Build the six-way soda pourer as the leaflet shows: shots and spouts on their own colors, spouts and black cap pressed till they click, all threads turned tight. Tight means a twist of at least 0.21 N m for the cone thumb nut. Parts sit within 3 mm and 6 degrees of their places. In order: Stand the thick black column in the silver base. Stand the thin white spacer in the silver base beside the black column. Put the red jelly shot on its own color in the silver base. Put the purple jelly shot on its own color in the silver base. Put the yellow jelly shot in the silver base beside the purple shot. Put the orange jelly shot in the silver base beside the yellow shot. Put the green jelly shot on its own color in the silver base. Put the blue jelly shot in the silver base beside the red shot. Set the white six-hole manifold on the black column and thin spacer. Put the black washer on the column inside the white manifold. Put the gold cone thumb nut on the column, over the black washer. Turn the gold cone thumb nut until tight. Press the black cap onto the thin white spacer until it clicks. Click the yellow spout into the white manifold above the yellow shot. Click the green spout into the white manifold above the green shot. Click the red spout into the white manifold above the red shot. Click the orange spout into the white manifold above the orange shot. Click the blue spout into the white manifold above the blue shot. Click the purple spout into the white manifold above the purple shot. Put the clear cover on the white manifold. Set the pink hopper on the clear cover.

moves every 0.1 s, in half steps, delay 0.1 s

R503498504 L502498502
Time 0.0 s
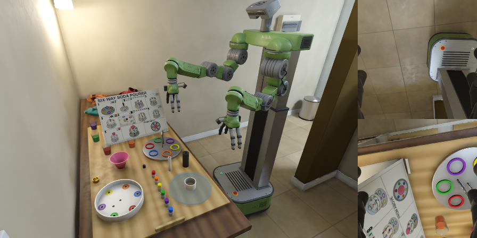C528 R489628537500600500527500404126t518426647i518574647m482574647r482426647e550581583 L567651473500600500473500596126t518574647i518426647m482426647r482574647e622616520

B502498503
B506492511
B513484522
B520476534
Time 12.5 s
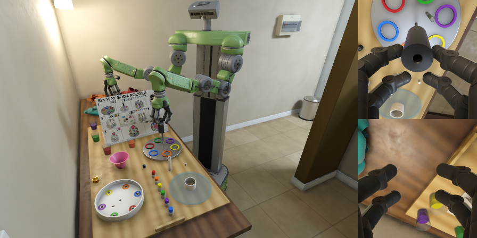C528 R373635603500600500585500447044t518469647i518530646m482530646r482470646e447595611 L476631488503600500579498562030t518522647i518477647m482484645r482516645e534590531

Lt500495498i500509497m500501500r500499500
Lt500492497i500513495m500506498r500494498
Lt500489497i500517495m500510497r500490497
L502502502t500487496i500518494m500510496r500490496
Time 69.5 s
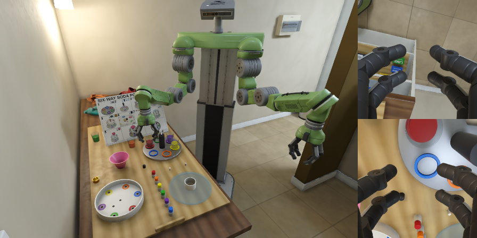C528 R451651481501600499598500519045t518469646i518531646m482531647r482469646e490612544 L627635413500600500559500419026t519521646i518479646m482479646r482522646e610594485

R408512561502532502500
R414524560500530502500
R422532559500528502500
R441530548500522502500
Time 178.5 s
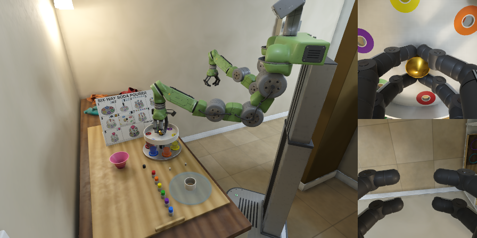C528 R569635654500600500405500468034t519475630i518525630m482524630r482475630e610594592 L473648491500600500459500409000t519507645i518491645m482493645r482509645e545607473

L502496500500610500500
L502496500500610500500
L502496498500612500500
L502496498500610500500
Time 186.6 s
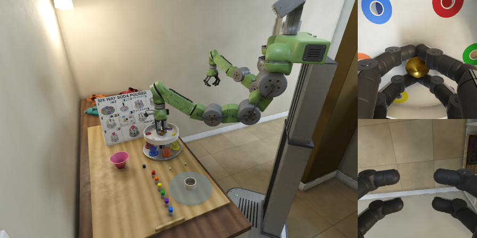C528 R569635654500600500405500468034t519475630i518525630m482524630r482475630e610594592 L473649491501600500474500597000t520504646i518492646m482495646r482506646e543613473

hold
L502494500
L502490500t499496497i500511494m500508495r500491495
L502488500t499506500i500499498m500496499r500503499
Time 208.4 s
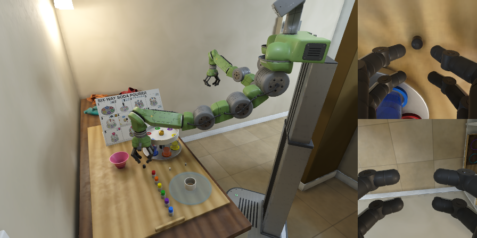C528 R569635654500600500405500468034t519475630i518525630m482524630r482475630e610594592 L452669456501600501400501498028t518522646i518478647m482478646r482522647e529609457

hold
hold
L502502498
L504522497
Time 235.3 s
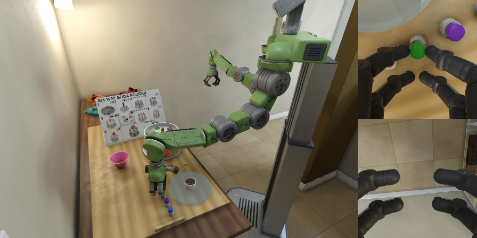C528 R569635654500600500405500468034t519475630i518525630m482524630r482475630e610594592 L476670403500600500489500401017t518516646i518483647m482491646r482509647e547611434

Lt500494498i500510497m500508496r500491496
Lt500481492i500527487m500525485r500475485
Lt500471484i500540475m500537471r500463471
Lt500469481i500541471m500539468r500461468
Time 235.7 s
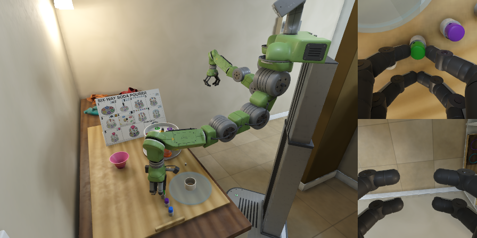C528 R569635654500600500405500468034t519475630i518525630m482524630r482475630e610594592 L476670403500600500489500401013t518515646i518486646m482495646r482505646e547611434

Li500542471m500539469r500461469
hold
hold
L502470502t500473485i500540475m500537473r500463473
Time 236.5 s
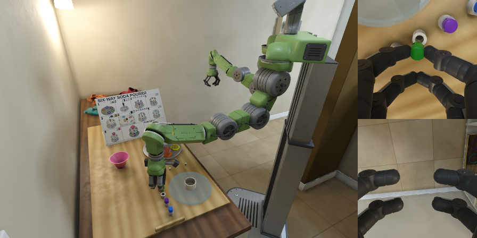C528 R569635654500600500405500468034t519475630i518525630m482524630r482475630e610594592 L476660404500600500487500401011t518514646i518486646m482495645r482505645e546608435

L494452588500524498500t500475486i500535479m500533477r500467477
L491460599500526498500t500472484i500539475m500536473r500464473
L492462601502528500500t500470482i500542471m500539469r500461469
L492462601502528500500
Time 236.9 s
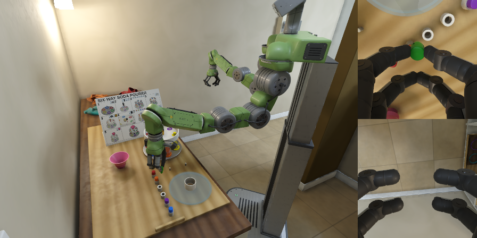C528 R569635654500600500405500468034t519475630i518525630m482524630r482475630e610594592 L474649421500600499471499404011t518513646i518486646m482495645r482505645e547604443

L492462601502528500500
L491462599502528500500
L491462599502528500500t501473484i500540474m500537472r500463472
L491462599500528500500t501475487i500536479m500533477r500467477
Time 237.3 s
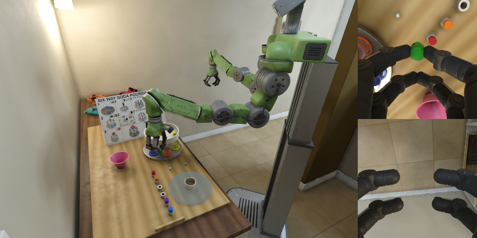C528 R569635654500600500405500468034t519475630i518525630m482524630r482475630e610594592 L471640446499600500449500414011t518513645i518486646m482495645r482505645e546598454

L492464601500528500500t500481491i500528485m500526484r500474484
L492468601500528500500t500487495i500521491m500519490r500481490
L492474601502528500500
L492484603502530500500t500486494
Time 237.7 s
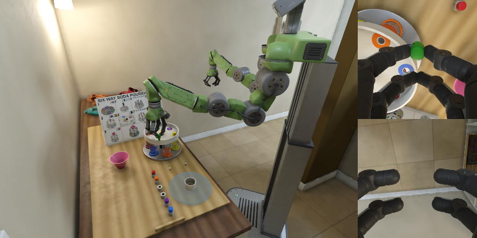C528 R569635654500600500405500468034t519475630i518525630m482524630r482475630e610594592 L469634465499600499434499425012t519514646i518486646m482495645r482505645e544593462

L492490603502530500500
L490492605502530500500
L490492605500530500500
L492496603500530502500t500482492i500525488m500524486r500476486
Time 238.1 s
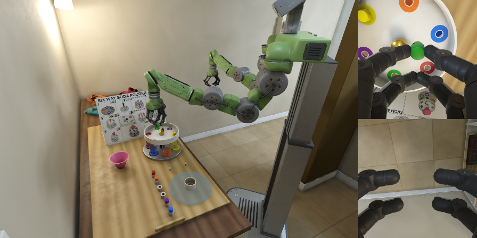C528 R569635654500600500405500468034t519475630i518525630m482524630r482475630e610594592 L467631488500600500419500442012t519514646i518486646m482495645r482505646e540589472

L493502598502528502500t500479489i500529484m500528482r500472482
L494522578502522502500t500476487i500533481m500532479r500468479
L496542553502514502500t500473485i500537477m500535475r500465475
L498554525500508500500t500471483i500541473m500538471r500462471
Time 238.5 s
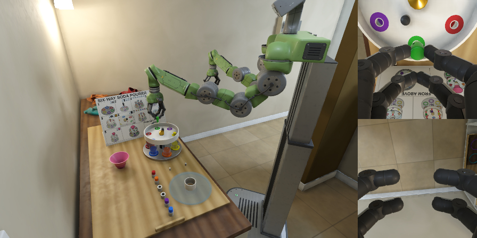C528 R569635655500600500405500468034t519475630i518525630m482524630r482475630e610594592 L465633509500600500409500459011t519513646i518486646m482495645r482505645e536588483

L501550504t500470482i500542471m500539469r500460468
L502530498t499472484i501539474m500537472r500463472
L504508497502500502500t499478489i501532482m500530480r500470480
L504498497t500485493i501524489m500522488r500478488
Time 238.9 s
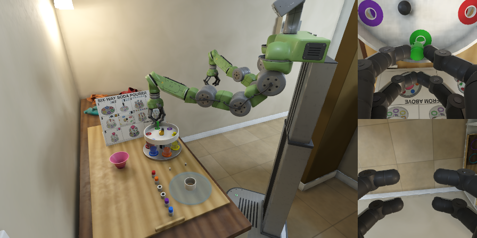C528 R569635654500600500405500468034t519475630i518525630m482524630r482475630e610594592 L464643513501600499407500462010t519513646i518486646m482496645r482505645e535593485

Lt500487495i501521491m500519490r500481490
Lt500486494
Li501521490r500480489
L501498496
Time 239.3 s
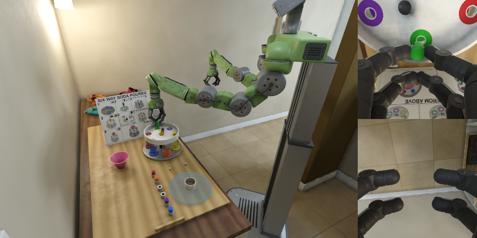C528 R569635654500600500405500468034t519475630i518525630m482524630r482475630e610594592 L465643513500600500407500463012t518514646i518486646m482495646r482505646e536593485

L501498494
hold
hold
hold
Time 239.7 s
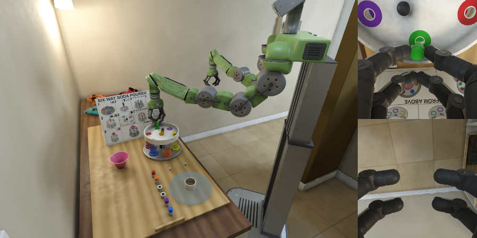C528 R569635654500600500405500468034t519475630i518525630m482524630r482475630e610594592 L464642513500600500407500462012t518514646i518486646m482495646r482505646e535593484

L499502496
L497506494498500500500
L499510494
L501512496
L504512497
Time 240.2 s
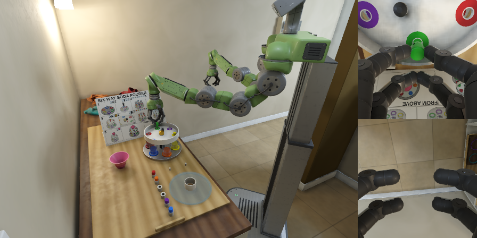C528 R569635654500600500405500468034t519475630i518525630m482524630r482475630e610594592 L464644512500600499407500462012t518514646i518486646m482495646r482505646e535594485

L504510497
L502506498
hold
hold
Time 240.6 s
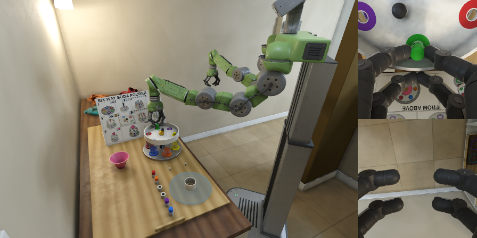C528 R569635654500600500405500468034t519475630i518525630m482524630r482475630e610594592 L464646512500600499407500463012t518514646i518486646m482495646r482505646e535595484

hold
L504512497t500482491i501525487m500524485r500476485
L504526497t500481491i501526487m500525485r500475485
L504532497i501527486r500474484
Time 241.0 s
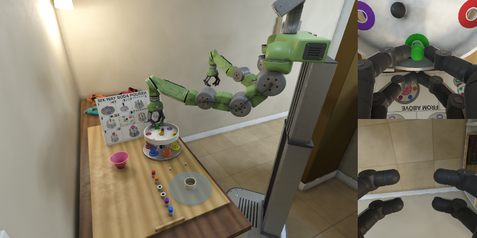C528 R569635654500600500405500468034t519475630i518525630m482524630r482475630e610594592 L464647512500600499407500462012t518514646i518486646m482495646r482505646e535596484

L502530498t500481491i501527487m500526485
L504540497t500477488i501532482m500531479r500469479
L504548497t500474485i500537477m500535474r500465474
L504548499t500470483i500541473m500539469r500461469
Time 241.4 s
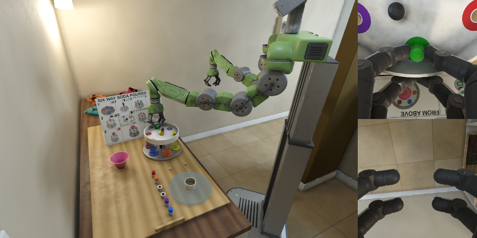C528 R570634654500600500405500468034t519475630i518525630m482524630r482475630e610594592 L464650512499600499407498462010t518513645i518487645m482495645r482505646e535597485

L508542501t500468480i500545469m500543463r500457463
L508530501t500465477i500548465m500546458r500454458
L508516501t500463475i500549462m500547455r500453455
L508502501
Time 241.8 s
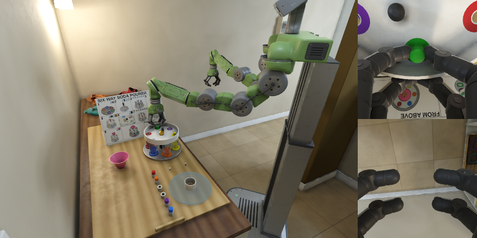C528 R569635654500600500405500468034t519475630i518525630m482524630r482475630e610594592 L464651512498600498407498462010t518512644i518487643m482496645r482505645e535598485

L506492499
L506490499
hold
hold
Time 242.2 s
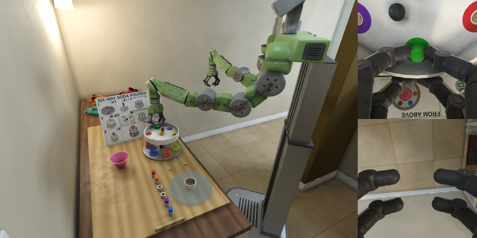C528 R568635654500600500405500468034t519475630i518525630m482524630r482475630e610594592 L464650512500600499407500463010t518512645i518487644m482496645r482505645e536597484

hold
L504498497
hold
hold
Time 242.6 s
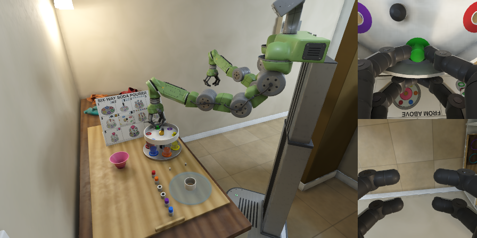C528 R569635654500600500405500468034t519475630i518525630m482524630r482475630e610594592 L464650512500600499407499463010t518513645i518487644m482496645r482505645e536598484

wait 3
Lm500546455r500454455
Lm500545455r500455455
Li500549460m500544456
Lt500471483i500541473m500536470r500464470
Lt500489496i500516494m500512493r500488493
Lt500501500i500500501m500496500r500504500
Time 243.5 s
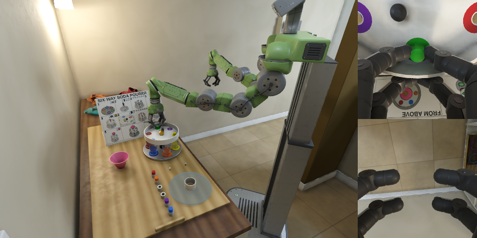C528 R569635654500600500405500468034t519475630i518525630m482524630r482475630e610594592 L464650512500600499407499463011t518513645i518487645m482496645r482505645e536597484

Lt500501500i500499500m500494501r500505501
Lt500501499i500499499m500494500r500506500
Lt500501499i500499499m500496500r500504500
Lt500502499i500497499m500497500r500503500
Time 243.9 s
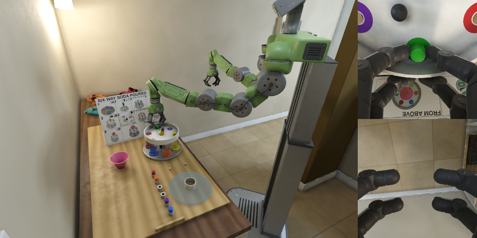C528 R569635654500600500405500468034t519475630i518525630m482524630r482475630e610594592 L464650512500600499407500463016t518516645i518485645m482490645r482510645e536597484

Lt500502500i500497500
L502494498t500501500m500500501r500500501
L504468499t500501501i500499501m500494501r500506501
L504440497t500500501i500500501m500493501r500507501
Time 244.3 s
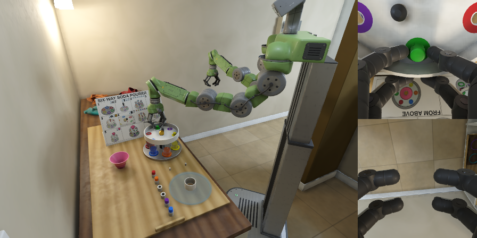C528 R569635654500600500405500468034t519475630i518525630m482524630r482475630e610594592 L464649512500600499407500462020t518518645i518482645m482488646r482512646e536597484

L502428489i500500501
L504436473t501503501i500497501m500494501r500506501
L503458443
L503484415r500503500
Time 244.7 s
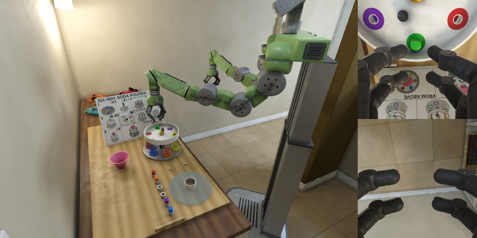C528 R569635655500600500405500468034t519475630i518525630m482524630r482475630e610594592 L464635509499600499407499463023t518520646i518480646m482480647r482520647e536590483

L502500398t500501500m500499500r500501500
L501504392500498500500
L501508391
L503508392
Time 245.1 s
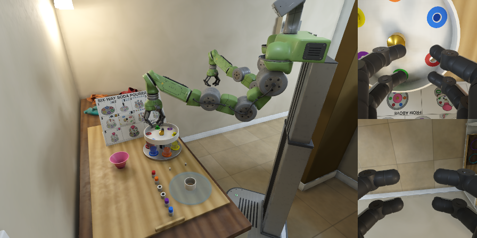C528 R569635654500600500405500468034t519475630i518525630m482524630r482475630e610594592 L464635487499600500408499462026t519521647i518479646m482479647r482522647e538592473

L503508392
L503510392500498500500
L502520396
L503536402
